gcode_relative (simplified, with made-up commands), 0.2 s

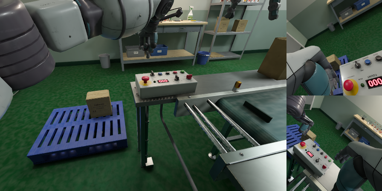R 571 -602 1238, 0 0 -100, 100 0 0, 119, tips 21 -14 152, 30 130 154, 6 130 155. L 844 -347 1053, 0 0 -100, -100 1 0, 0, tips 30 -54 100, 26 -60 154, 9 -54 93. Camera 258 -39 1246, 75 -36 -56, -44 -90 0

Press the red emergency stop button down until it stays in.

M2
